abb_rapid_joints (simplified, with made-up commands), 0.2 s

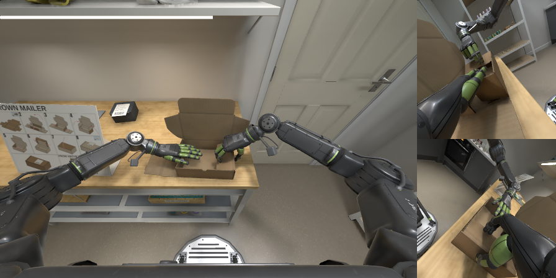R joints 58 43 -66 98 100 -64 -51, 432 -84 925, -1 12 -99, -7 99 12, 53, tips 15 13 124, 23 80 126, 6 82 126, -10 40 66, -22 39 60. L joints 50 47 -69 83 127 -57 -75, 436 124 864, -13 -39 -91, -10 92 -37, 30, tips 56 -104 74, 27 -144 97, 5 -153 102, -18 -145 97, -40 -124 83. Torso joints 455. Base. Head 0 48. Camera 97 0 1423, 67 0 -74, 0 -100 0
T_ROB_R: MoveAbsJ [58.5,42.5,-66.1,97.8,100.4,-64.0,-50.8], v10, fine, tool0;
T_ROB_R: g_MoveTo 53.4;
T_ROB_R: Set_thumb [15.2,12.7,124.3];
T_ROB_R: Set_index [23.3,80.4,125.5];
T_ROB_R: Set_middle [6.0,81.7,125.6];
T_ROB_R: Set_ring [-9.7,40.2,66.1];
T_ROB_R: Set_little [-21.6,39.4,59.5];
T_ROB_L: MoveAbsJ [50.3,47.0,-69.3,82.9,127.0,-57.2,-74.8], v10, fine, tool0;
T_ROB_L: g_MoveTo 29.5;
T_ROB_L: Set_thumb [56.0,-103.9,74.2];
T_ROB_L: Set_index [26.5,-143.6,96.7];
T_ROB_L: Set_middle [4.6,-153.2,102.1];
T_ROB_L: Set_ring [-17.7,-145.1,97.1];
T_ROB_L: Set_little [-39.8,-124.2,83.4];
Set_torso [455.2];
Set_base [0.0,0.0,0.0];
Set_head [-0.1,47.9];

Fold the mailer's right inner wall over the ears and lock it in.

T_ROB_R: MoveAbsJ [58.5,42.4,-66.1,97.4,100.5,-64.2,-51.1], v10, fine, tool0;
T_ROB_R: g_MoveTo 52.4;
T_ROB_R: Set_thumb [15.3,13.4,124.2];
T_ROB_R: Set_index [23.3,80.3,125.7];
T_ROB_R: Set_middle [6.0,79.8,125.6];
T_ROB_R: Set_ring [-9.8,40.0,66.6];
T_ROB_R: Set_little [-21.3,39.7,59.6];
T_ROB_L: MoveAbsJ [49.5,46.3,-69.9,81.6,126.1,-57.0,-75.5], v50, fine, tool0;
T_ROB_L: g_MoveTo 31.0;
T_ROB_L: Set_thumb [50.2,-102.9,79.3];
T_ROB_L: Set_index [26.6,-143.7,96.6];
T_ROB_L: Set_middle [4.6,-153.8,101.9];
T_ROB_L: Set_ring [-17.6,-144.4,96.9];
T_ROB_L: Set_little [-39.8,-123.2,85.4];
Set_base [0.0,-0.1,0.0];
